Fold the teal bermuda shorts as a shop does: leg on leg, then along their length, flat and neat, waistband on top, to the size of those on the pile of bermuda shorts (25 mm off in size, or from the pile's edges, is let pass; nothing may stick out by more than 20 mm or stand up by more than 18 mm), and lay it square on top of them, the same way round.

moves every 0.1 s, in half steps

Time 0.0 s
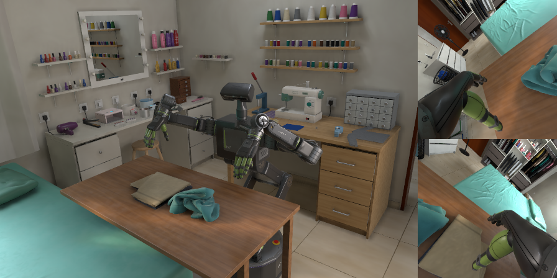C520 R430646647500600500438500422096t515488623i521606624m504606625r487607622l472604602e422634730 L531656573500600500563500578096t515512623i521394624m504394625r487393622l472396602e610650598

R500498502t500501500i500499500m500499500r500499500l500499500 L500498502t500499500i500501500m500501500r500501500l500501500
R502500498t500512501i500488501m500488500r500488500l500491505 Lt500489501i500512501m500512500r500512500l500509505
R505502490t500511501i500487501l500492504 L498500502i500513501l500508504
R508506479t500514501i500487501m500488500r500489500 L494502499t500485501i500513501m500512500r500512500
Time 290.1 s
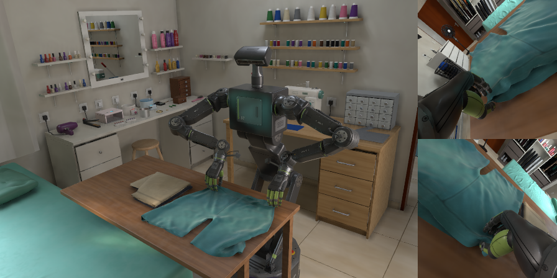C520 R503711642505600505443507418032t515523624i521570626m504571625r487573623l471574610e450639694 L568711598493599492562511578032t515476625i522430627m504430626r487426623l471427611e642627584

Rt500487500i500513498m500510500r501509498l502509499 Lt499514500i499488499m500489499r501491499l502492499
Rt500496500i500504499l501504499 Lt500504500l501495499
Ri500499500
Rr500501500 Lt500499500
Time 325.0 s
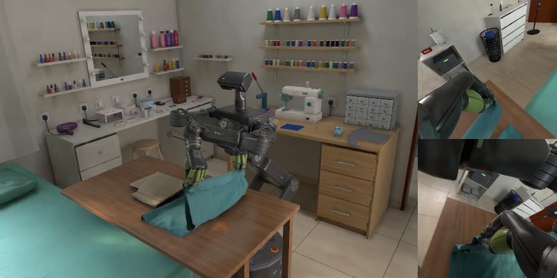C520 R534674620505599489544488411000t514536625i523550626m506552626r487547622l473549609e453625685 L473650537470594482453502588000t513459624i523450626m503449626r488453622l472451610e548628583

hold
L499496506
hold
hold
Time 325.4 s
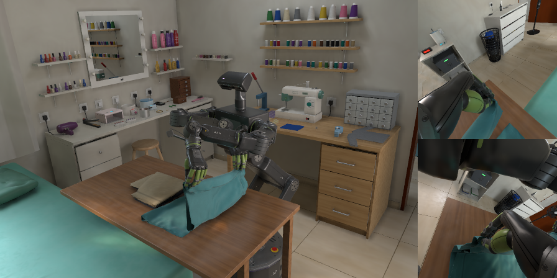C520 R534674620505599489544488411000t514536625i523550626m506552626r487547622l473549609e453625685 L473650537470594482453502588000t513459624i523450626m503449626r488453622l472451610e548628583

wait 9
R499498506 L498500504
R497498506 L495504506
R493500507 L493510509
R491504511 L491514513
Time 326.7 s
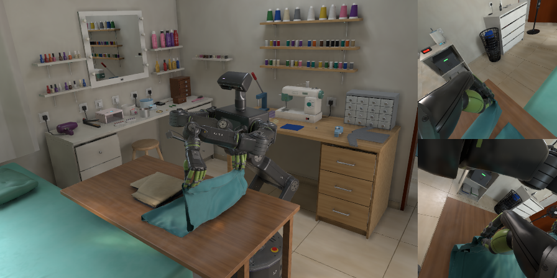C520 R533674621505599489544488411000t514536625i523550626m506552626r487547622l473549609e452626685 L472652538470594482453502588000t513459624i523450626m503449626r488453622l472451610e547629583

R489506513 L486520517
R486508515498500498500 L482522518e490506503
R484510519 L480524522500500502500
R482514520498500500500 L478524524
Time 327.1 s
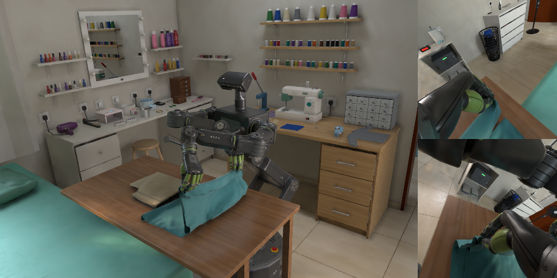C520 R530676623506599488543486411000t514536625i523550626m506552626r487547622l473549609e449627688 L468657541469594482453502588000t513459624i523450626m503449626r488453622l472451610e545631584

R480516520498502500500 L473524525500500504500
R480518520 L471522525
R480518520498502498500 L473520525500498502500
R480518520496502500500 L473522525500498502500
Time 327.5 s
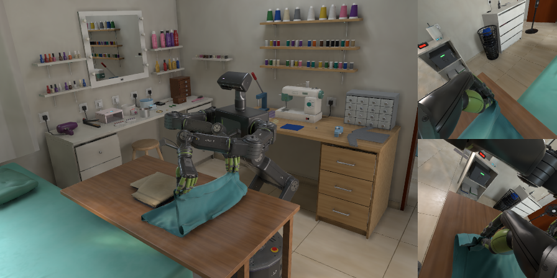C520 R525681627507599486542484411000t514536625i523550626m506552626r487547622l473549609e444631692 L461663547468593482453501588000t513459624i523450626m503449626r488453622l472451610e541634585

R480518520496502500500 L473522525500498504500
R482518520 L476524524
R484518519496500498500 L476526524500500502500
R482518518 L476526524500500502500
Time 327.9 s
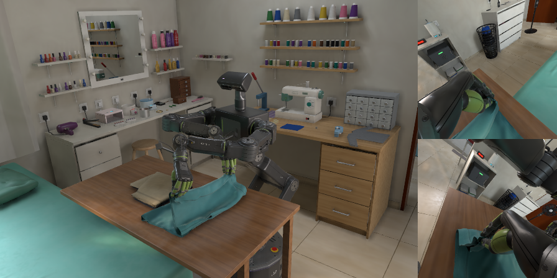C520 R521685631508598483541481411000t514536625i523550626m506552626r487547622l473549609e440635696 L456669551466592482452500588000t513459624i523450626m503449626r488453622l472451610e537637586

R482518518496502500500 L476528524
R484518517496502500500 L476526524500498502500e477508512
R484518517 L476526524
R484518519496500498500 L476526524500500504500
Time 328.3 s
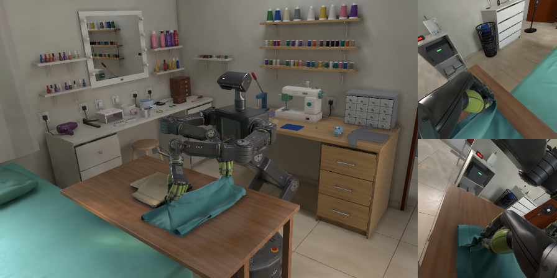C520 R517689634508598481540479411000t514536625i523550626m506552626r487547622l473549609e436639701 L450676556465592482452499588000t513459624i523450626m503449626r488453622l472451610e532639589

R484518519 L476530524
R486518517496502500500 L476528522
R486516517496502500500 L476528522
R484516517 L478528524500500502500
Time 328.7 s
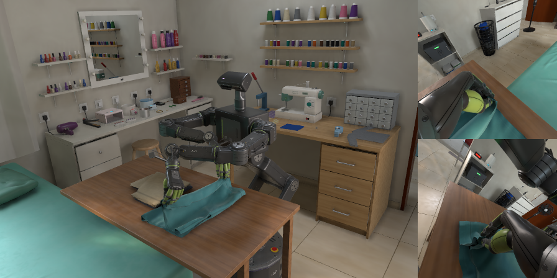C520 R514693637509597478539476411000t514536625i523550626m506552626r487547622l473549609e433644706 L445683560464591482452498588000t513459624i523450626m503449626r488453622l472451610e527643591

R484516515496500498500 L478528524
R486518515 L476528524
R486516517496502500500 L476528522500500502500
R486516517496502500500 L476528524
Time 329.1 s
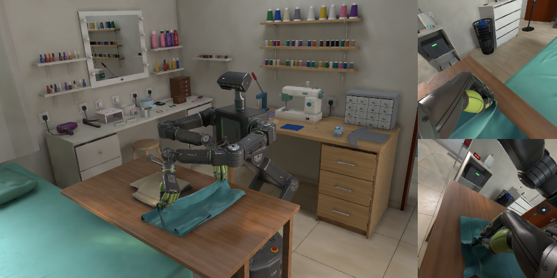C520 R511697640510596476538474412000t514536625i523551626m506552626r487547622l473549609e431649711 L439689564462591482452498588000t513459624i523450626m503449626r488453622l472451610e523646595

R486516515 L478530522
R486516515498500498500 L478528524
R486516515496500498500 L478528522500500502500e476508522
R486516515 L478526522
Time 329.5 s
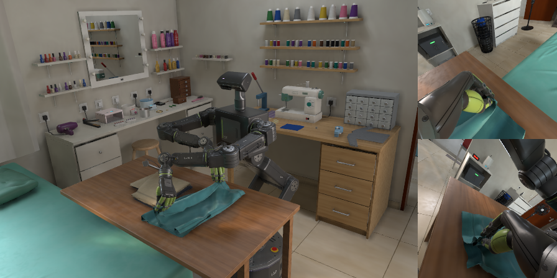C520 R508701642512596474538471412000t514536625i523551626m506552626r487547622l473549609e429653717 L434696569462591482452497588000t513459624i523450626m503449626r488453622l472451610e518649599

R486516515496502500500 L476524524
R486516515 L476526524500500502500
R486516515496500500500 L478524522
R487512513 L480522520
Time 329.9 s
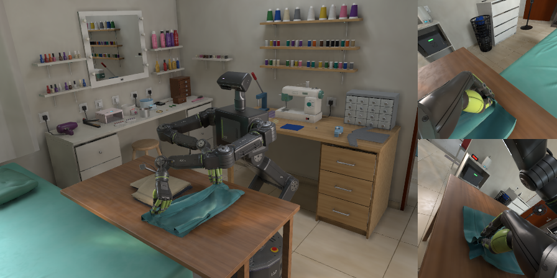C520 R505705645512595471537469413000t514536625i523551626m506552626r487547622l473549609e428657724 L429702574461590482452497588000t513459624i523450626m503449626r488453622l472451610e513652605

R491510511498500498500 L482518518500500502500
R493508509 L486512515
R495506508498500500500 L493508511498500502500
R498504504 L495504508
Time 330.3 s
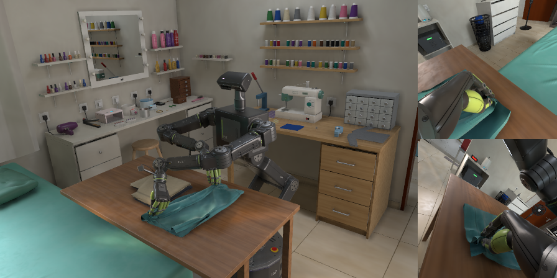C520 R503706646513595470537467413000t514536625i523551626m506552626r487547622l473549609e427659728 L426705576460590481452497588000t513459624i523450626m503449626r488453622l472451610e509654609

hold
hold
L502498502
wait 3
L502498500
R502498500 L504498498
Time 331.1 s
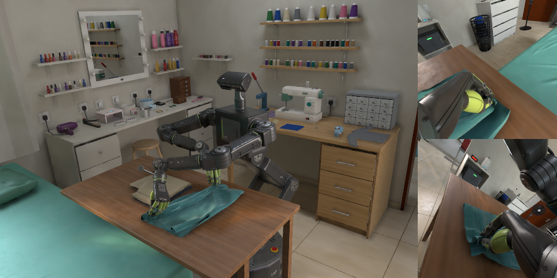C520 R503707646513595470537467413000t514536625i523551626m506552626r487547622l473549609e427659728 L425705576460590481452497588000t513459624i523450626m503449626r488453622l472451610e509654609

hold
hold
hold
R500500502 L500500504
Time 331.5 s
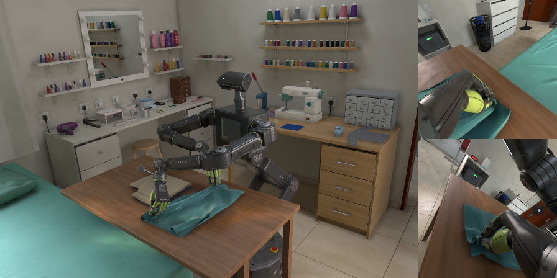C520 R503707646513595470537467413000t514536625i523551626m506552626r487547622l473549609e427659728 L425705576460590481452497588000t513459624i523450626m503449626r488453622l472451610e509654609

R498502502 L497500506
R496504504 L493502509500502500500
R495504506 L491504511
R493506507 L489506513500502502500
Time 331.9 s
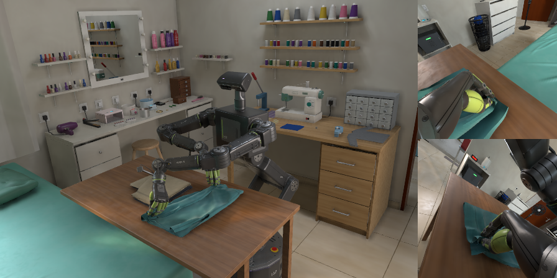C520 R502708647513595470537467413000t514536625i523551626m506552626r487547622l473549609e427660729 L424706578460590482453497588000t513459624i523450626m503449626r488453622l472451610e508655611

R493506507e500510516 L489506513500502502500
R493506505e500512516 L489506513500504502500
R495506506e500514516 L491504511
R496504504e501510512 L493504509498502502500
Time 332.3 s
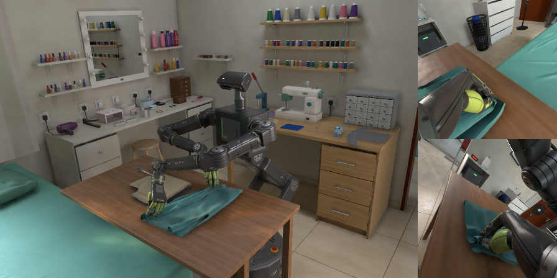C520 R500709648513595470537467413000t514536625i523551626m506552626r487547622l473549609e427662733 L421708580459589482455497589000t513459624i523450626m503449626r488453622l472451610e506656614

R498502502 L495502508
hold
R500500502
hold
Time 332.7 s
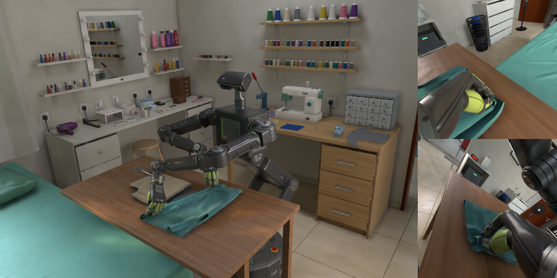C520 R499710648513595470537467413000t514536625i523551626m506552627r487547622l473549609e427663734 L420708581458589482456497590000t513459624i523450626m503449626r488453622l472451610e505656615

hold
R502498500
Rt504530487i496483493m499490495r500501500l499501500 Lt506473488i496517492m502510495r500499500
Rt503518493i497494497m499499497r499508501l498506501 L500498500t504485494i497507497m501502498r499492501l499494501
Rt502497499i499512501m499514500r499519501l498520501 Lt503507500i499488501m500486500r499481501l498483501
Rt502483500i500522501m500521499r499526500l500527500 Lt503520500i499478500m500479499r499474500l499477500
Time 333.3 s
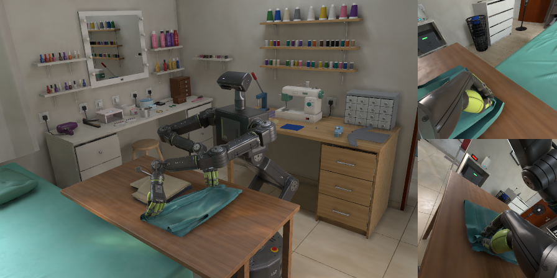C520 R499710648513595470537467413002t513538624i521554626m504556626r486555623l471556610e427663734 L420708581458589482456497590000t512459623i522448626m504445626r487446622l471444610e505656615

Rt502479500i499523499m500519499r500520499l501521499 Lt504524501i499478500m500480499r501479499l501481499
Ri499517498m500512499r501512499 Lt501518501i499484499r501485498
Rt500493500i499506499l501504499 Lt500507500i500494499r501494499l501494499
Rt500499500 Lt500501500m500499500r500499500
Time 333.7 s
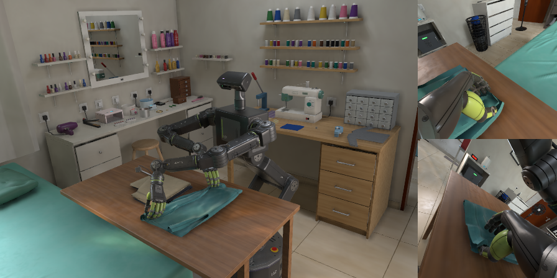C520 R499710648513595470537467413042t515518624i521576625m504575625r487575622l472577609e427663734 L420708581458589482456497590041t515481625i521426625m504426625r488423621l472425609e505656615

Lr500502501
hold
hold
R502496500 L504496500
L502494502
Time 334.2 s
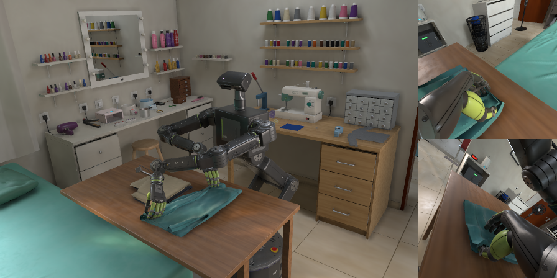C520 R499710648513595470537467413042t515519624i521575626m504576625r487576622l472578609e427663734 L420708581458589482455497590040t515481624i521426625m504426625r488425622l472423609e505656615

R500496500
R500496502 L502494502
L502494500
R502496502 L502494500
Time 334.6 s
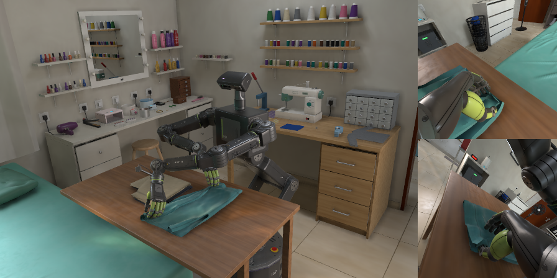C520 R499709648513595470537467413042t515519624i521575626m504576625r487576622l472578609e427662734 L420708581458589482455497589040t515481624i521426625m504426625r488425622l472423609e505656615

hold
L502496502
R502498500
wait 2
R502494500t500495500i500505500m500505500r500505500l500505500 L502492500t500506500i500494500m500494500r500494500l500494500
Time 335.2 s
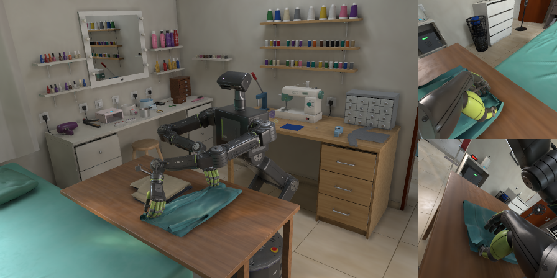C520 R499709649513595470537467413042t515519624i521575626m504576625r487576622l472578609e427662734 L420707581458589482455497589041t515481624i521426625m504425625r488425622l472423609e505655615

R502488500502502500500 L502488500500502500500
R502480500 L504482500
R502474500504504502500 L504478500500502498500
R500468500504504502500 L506470501498504498500
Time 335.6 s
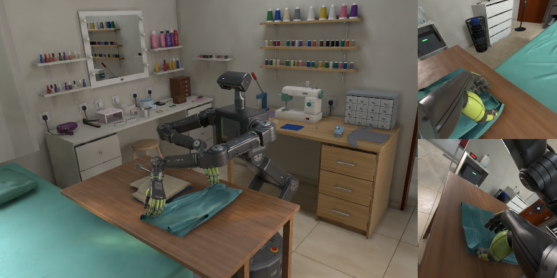C520 R499704649511595472535470412051t515514624i521580625m504580625r487581622l472583609e426659733 L420703581459589482457498590052t515487624i521420625m504420625r488420622l472418609e506654614

R498464498506506503500 L506466501498506498500
R496462498506506503500 L508466501498506498500
R494462497506506503500 L510468501498506498500
R492466497506510501500 L512470499496512496500
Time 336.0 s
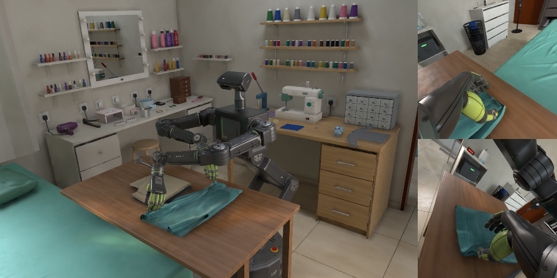C520 R497697648509596475532474409051t515514624i521580625m504581625r487581622l472583609e425652730 L421697581459590483461500592052t515487624i521420625m504420625r488419622l472418609e508651610

R490470497506516501500 L512472497497518494500e517478474
R486474499506518501500 L519474494497522492500e525480466
R480474500506520501500 L523474492497524492500
R474476499508520501500 L527476491495524491500
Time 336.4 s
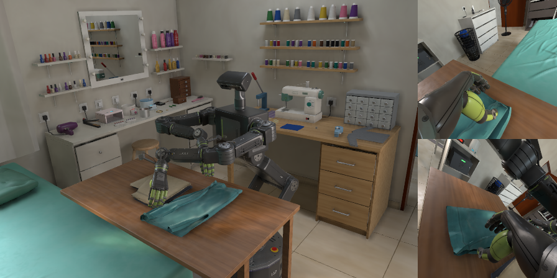C520 R493692648505598479519478404051t515514624i521580625m504581625r487581622l472583609e425647728 L425692580463592487477505597052t515487624i521420625m504420625r488419622l472417609e513647603

R472476499508520501500 L529474489495524491500
R466476499506520501500 L536474485497524492500
R462476500506520501500 L540476484497524492500
R458478500506520501500 L544478482495524491500
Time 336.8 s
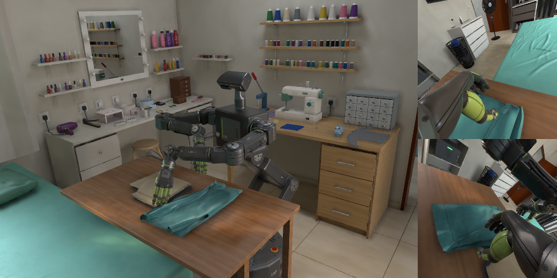C520 R485687648502599483504483402051t515514624i521580625m504581625r487581622l472583609e425642730 L433687577467594490495509599052t515487624i521420625m504420625r488419622l472417609e523645595

R454480501506520501500 L546478479495524491500e554482461
R450482501508518501500 L551482477497524492500e558482462
R446482501508518501500 L555482475497524492500
R440484500506520501500 L559482474495524491500
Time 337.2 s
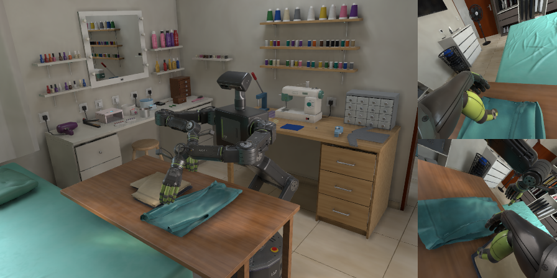C520 R474684647500599488490488401051t515514624i521580625m504581625r487581622l472583609e424637734 L444684572471595492514512598052t515487624i521420625m504420625r488419622l472417609e536641587

R440488502506520501500 L561486474495524491500
R438488502506518501500e500484522 L561488474497524492500
R440490502506518501500e500484520 L561488474497522492500
R447494503506516501500 L553490477497518494500
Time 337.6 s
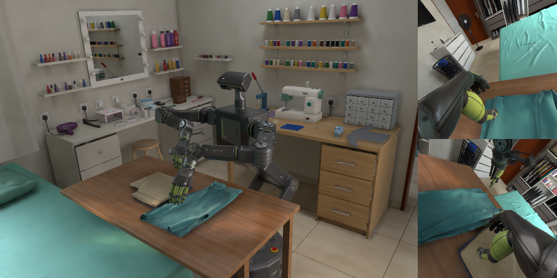C520 R460682648499600493477493403051t515514624i521580625m504581625r487581622l472583609e424634739 L457682566476597494531514594052t515487624i521420625m504420625r488419622l472417609e552640581

R456496502504512500500 L544494482497514494500e551494489
R468498503502508500500 L531496487498510496500e537492494
R478498504502506500500 L521496492498508498500
R490500503
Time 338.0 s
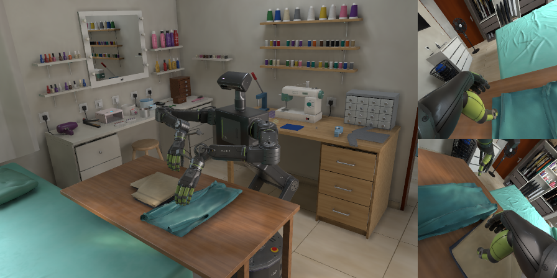C520 R454682648499600495471495404051t515514624i521580625m504581625r487581622l472583609e424634741 L463682563478597494538514591052t515487624i521420625m504420625r488419622l472417609e560639579

L504494500500500500500
hold
R502498502
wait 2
L502498502500504500500t500493500i500510500m500510500r500505500l500506500
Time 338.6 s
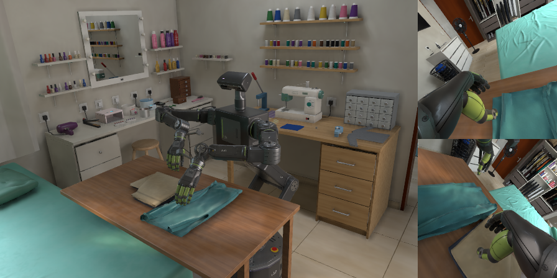C520 R454682648498600495471495404051t515514624i521580625m504581625r487581622l472583609e424634741 L463681563478597494538514592052t515487624i521420625m504420625r488420622l472418609e561639579

L502498502500508500500
L502498500498514498500i500505500m500505500r500505500l500505500
L502498500498518498500t500496500i500503500m500503500r500505500l500505500
L504498500498524498500t500496500r500505500
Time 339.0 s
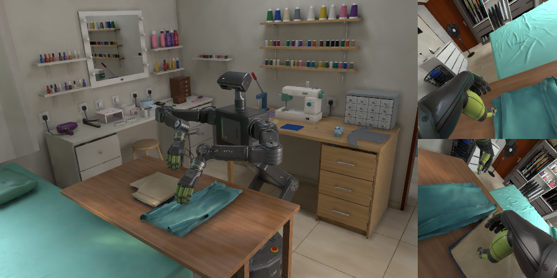C520 R454682648498600495471495404051t515514624i521580625m504581625r487581622l472583609e424634741 L464682563479598496548514587036t515479624i521429625m504428625r488426622l472425609e563639579

L504498500498530496500t500501500i500499500m500501500
L504500500498534496500t500493499i500503500m500503500
L504502500498536496500t500499500i500499500m500501500
L502502502498536496500t500491498i500504499m500502499
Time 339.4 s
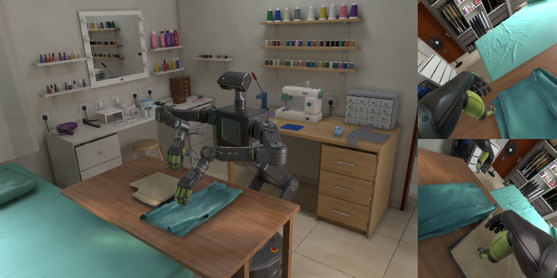C520 R454682647498600495471495404051t515514624i521580625m504581625r487581622l472583609e424634741 L464682563482598500569513571030t515476624i521430625m504431625r488429622l472427609e567640579

Re500498500 L502502502498536496500t500501500i500500501m500499500e512496499
L502504502498538496500
L502504502498538496500i500499500
L502506502498536496500
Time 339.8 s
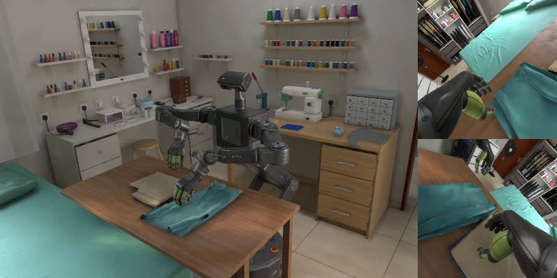C520 R454682647498600495471495404051t515514624i521580625m504581625r487581622l472583609e424633741 L465684563486599503586510550031t515476624i521431625m504430625r488429622l472427609e569640579

L502506502498536496500
L502506504498536496500
L502506504496536496500
L502508504496536496500
